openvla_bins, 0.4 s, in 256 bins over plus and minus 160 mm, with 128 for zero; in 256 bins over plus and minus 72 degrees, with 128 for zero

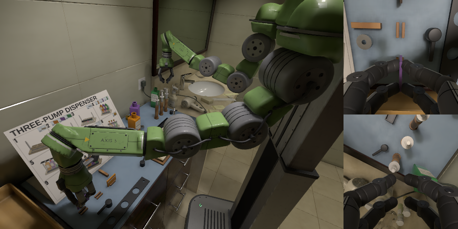R -42 -226 1143, -8 85 52, -100 -5 -7, 10, tips 18 -13 147, 18 12 146, -18 12 146, -18 -13 146. L -302 280 581, -9 85 53, 87 32 -36, 0, tips 18 7 146, 18 -7 147, -18 -7 146, -18 7 145. Base. Camera 650, 8 -85 -52

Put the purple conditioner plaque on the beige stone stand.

129 128 128 128 128 128 20 128 128 128 128 128 128 128 128 128 128 128 128 183 90 162 126 126 130 0 128 128 128 128 128 128 128 128 128 128 128 128 128 128 128
